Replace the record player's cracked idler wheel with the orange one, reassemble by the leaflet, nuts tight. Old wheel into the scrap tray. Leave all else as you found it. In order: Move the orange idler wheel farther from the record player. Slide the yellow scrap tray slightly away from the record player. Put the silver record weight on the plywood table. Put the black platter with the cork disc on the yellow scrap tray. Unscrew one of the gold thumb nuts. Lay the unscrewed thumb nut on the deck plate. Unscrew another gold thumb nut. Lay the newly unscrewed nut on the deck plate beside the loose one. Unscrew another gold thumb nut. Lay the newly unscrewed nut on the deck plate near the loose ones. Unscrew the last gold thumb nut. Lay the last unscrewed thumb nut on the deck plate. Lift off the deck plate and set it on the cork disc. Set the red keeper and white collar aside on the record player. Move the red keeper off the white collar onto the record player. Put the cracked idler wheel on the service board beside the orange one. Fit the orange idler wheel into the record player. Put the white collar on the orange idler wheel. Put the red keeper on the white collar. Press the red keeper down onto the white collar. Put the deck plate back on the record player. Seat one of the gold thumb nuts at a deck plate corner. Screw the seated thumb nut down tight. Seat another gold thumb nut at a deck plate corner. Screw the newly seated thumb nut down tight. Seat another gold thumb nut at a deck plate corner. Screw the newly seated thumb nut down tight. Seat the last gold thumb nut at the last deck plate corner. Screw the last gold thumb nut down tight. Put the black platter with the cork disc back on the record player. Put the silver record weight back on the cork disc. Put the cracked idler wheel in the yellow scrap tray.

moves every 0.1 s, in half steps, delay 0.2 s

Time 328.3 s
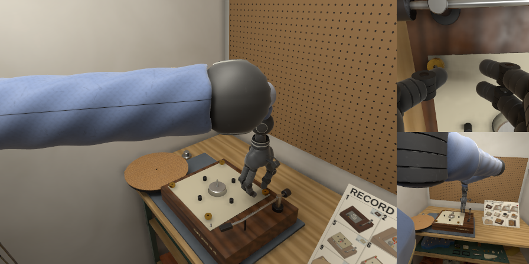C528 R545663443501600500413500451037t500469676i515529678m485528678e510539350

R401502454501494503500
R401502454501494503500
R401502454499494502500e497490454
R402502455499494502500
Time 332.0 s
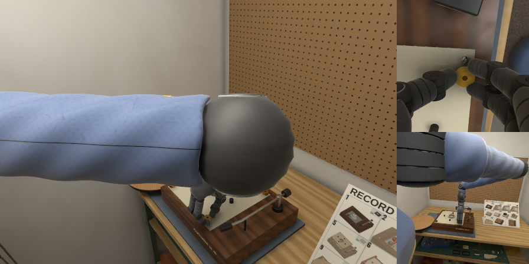C528 R500668416500600500417500444011t500482676i515515678m485516678e508540318

hold
R501498496
R503498492
R504500491
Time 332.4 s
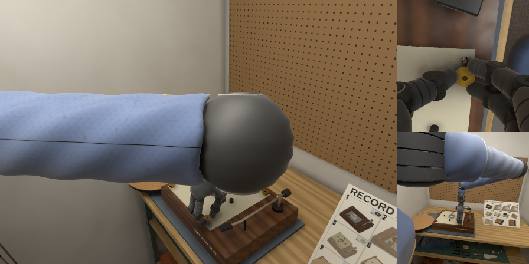C528 R500668416500600500417500444011t500482676i515515678m485516678e508540318

R504500491
R504500491
R506498492
R504500491
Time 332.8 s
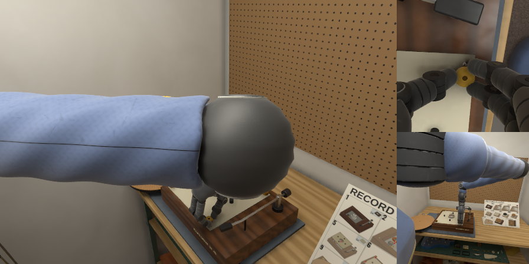C528 R501668415500600500417500444011t500482676i515515678m485516678e508540316

R502502494
R499504497
R497508501
R496510499
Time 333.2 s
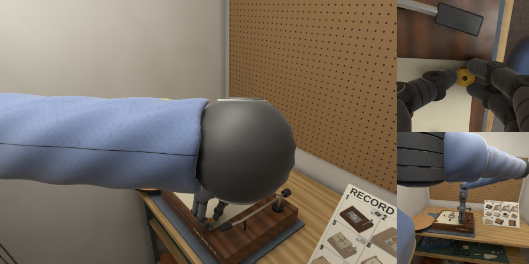C528 R503668413500600500417500444011t500482676i515515678m485516678e508540315

R496512499
R497508501
R497504501
hold
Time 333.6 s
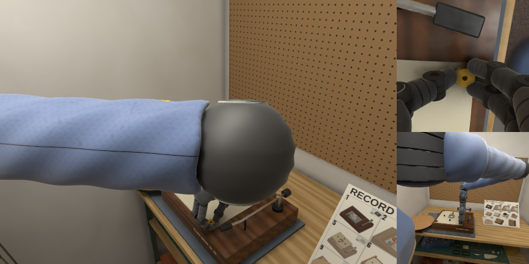C528 R503670413500600499417500444011t500482676i515515678m485516678e508541315

hold
Rt500508497i500494498m500494498
Rt500501500i500499500m500499500
Rt500499500i500501500m500501500
Rt500498500i500503500m500503500
Rt500497500i500504500m500504500
Rt500494500i500508500m500507500
Rt500492500i500509500m500508500
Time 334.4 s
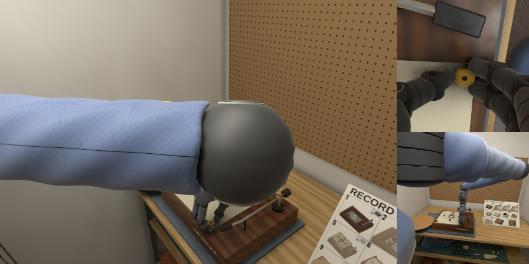C528 R503671413500600500417500444015t500479677i515517678m485518678e508542315

Rt500496500m500506500
Ri500503500m500503500
hold
R492498504
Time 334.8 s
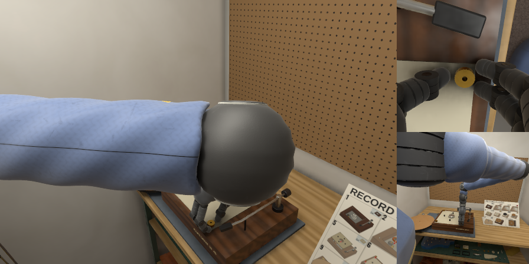C528 R503671413500600500417500444030t500473677i515525678m485526678e508542315

R477494516
R464492524e505494525
R459494514
R476496486
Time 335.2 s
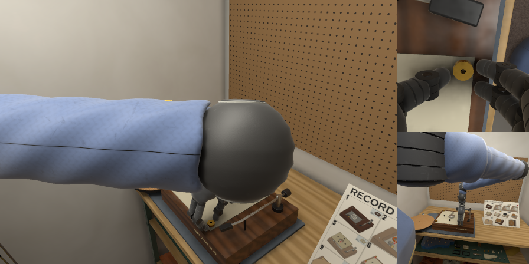C528 R500670415500600500417500444030t500473677i515526678m485526678e508542317

R514498437
R550500423
R566508460
R547508530e509498537
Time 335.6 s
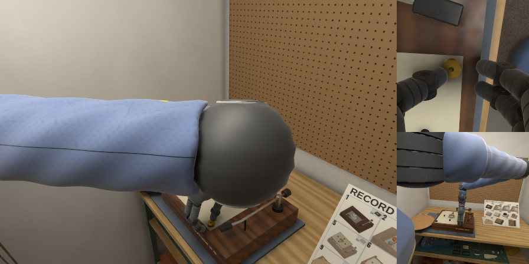C528 R500668409501600500418501443034t500469677i515526678m485526678e508541313

R490500585e518494590
R443498584e515498588
R430498532m500492498
R454498469i500493498m500497499
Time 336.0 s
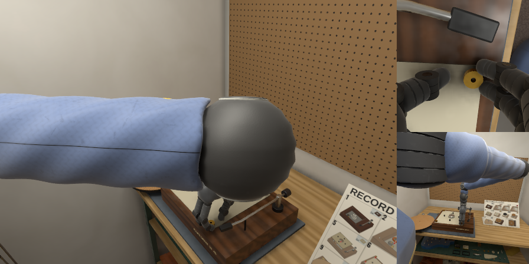C528 R504670416500600499418499443035t500473677i515531679m485529679e508541316

R504500416i500498499m500499500
R547500416
R566508460e494498467
R546506531e507496536
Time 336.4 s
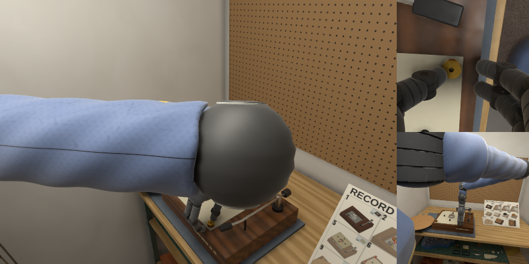C528 R500669409501600500418501443034t500469677i515525678m485525678e508541313

R489498587e518498587
R443498584e515500588
R430498532m500492498
R454498469i500494499m500498499
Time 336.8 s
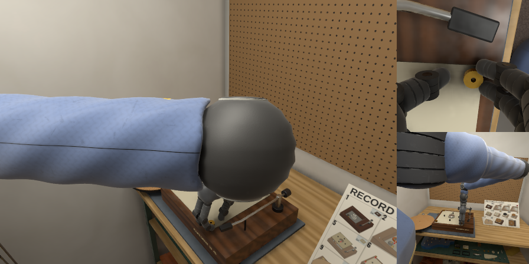C528 R504670416500600499418499443034t500473677i515531679m485529679e508541316

R504500416
R546500418
R565506462
R546506532t500504499e509496537
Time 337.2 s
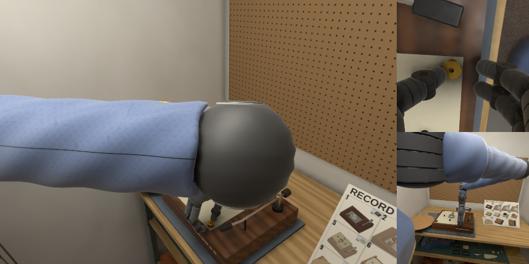C528 R500669409501600500418501443035t500468678i515525678m485525678e508541313

R490500585e516494583
R441498586m500499500e515500588
R429498534m500492499e506502538
R453500470t500499500m500497500
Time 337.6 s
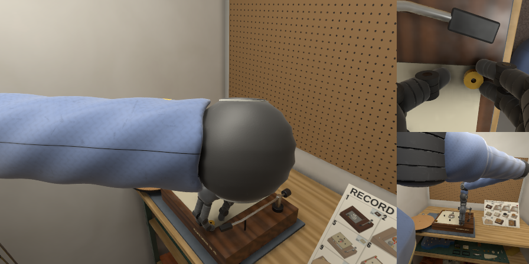C528 R504670416500600499417499444034t500473676i515530679m485529679e508541316

R504498416m500499500
R547500416
R565506462t500506499
R545504533e508498534
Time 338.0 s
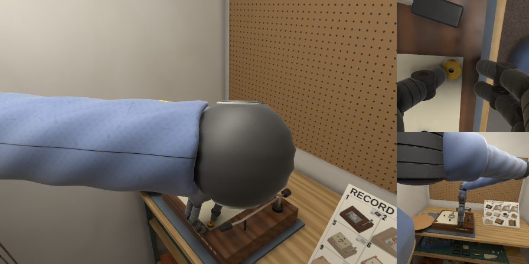C528 R500669409501600500418501443036t500467677i515525678m485525678e508541313

R489500587e518496587
R443498584e515500588
R430496532m500492498e505502535
R453496470m500498500e496498471
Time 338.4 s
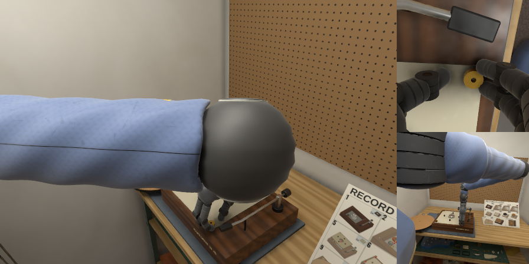C528 R504671416500600499418499443034t500473676i515531679m485529679e508541316

R503502417
R546500418
R566506460
R546506532
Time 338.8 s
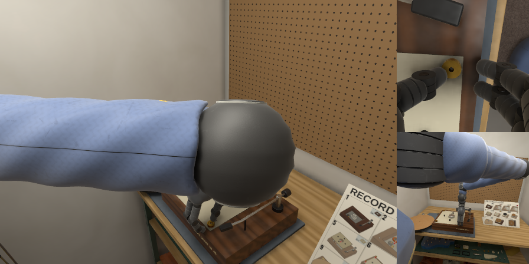C528 R500669409501600500418501443035t500468677i515525678m485525678e508541314

R490500585e518494587
R441498586m500499499
R429496534m500492498
R454496469m500498499
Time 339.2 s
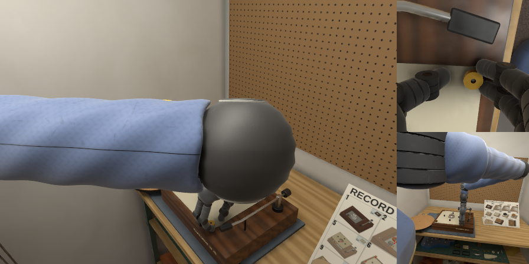C528 R504671416500600499418499443034t500473676i515531679m485529679e508541316

R504498416
R546500418
R565508462e494494469
R545506533e507496539
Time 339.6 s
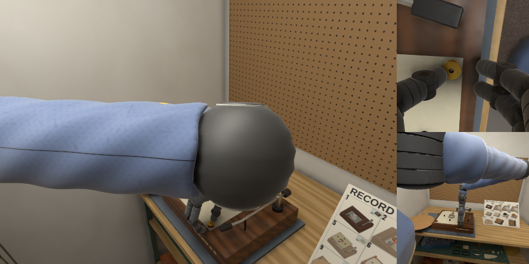C528 R500669409501600500418501443034t500469677i515525678m485525678e508541313

R489498587e516498583
R443498584e515502585
R429498534m500492499
R453500470m500498500
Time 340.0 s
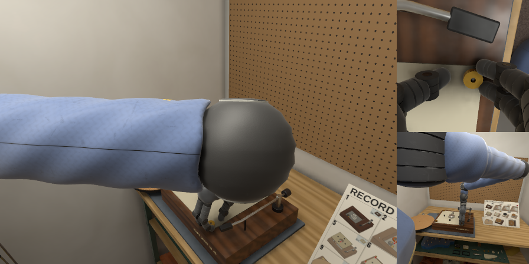C528 R504670416500600499417499444034t500473676i515530679m485529679e508541316

R504498416
R547498416
R565506462
R545506533e509496537
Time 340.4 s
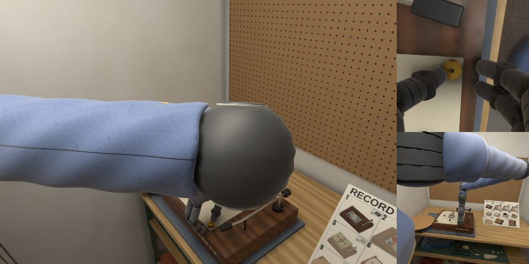C528 R500669409501600500418501443035t500468677i515525678m485525678e508541313

R489500587e518494590
R451498593e515498592
R461496558m500492498
Rm500498499
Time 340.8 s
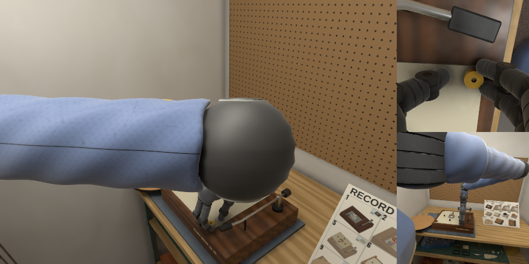C528 R504671416500600499418499443035t500473676i515531679m485529679e508541317

Ri500492499
Ri500494499
Ri500493498
R497500501i500493498
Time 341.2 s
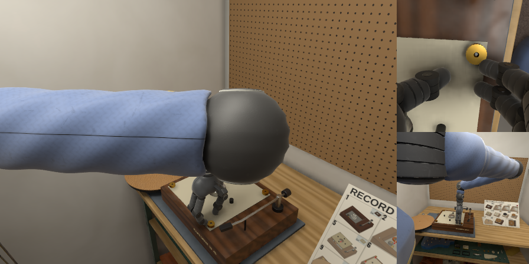C528 R501670421500600499417500444031t500473676i515529679m485525678e509541324

Ri500493498
R495500497i500493498
R474498482
R460498459
R490498426i500499500
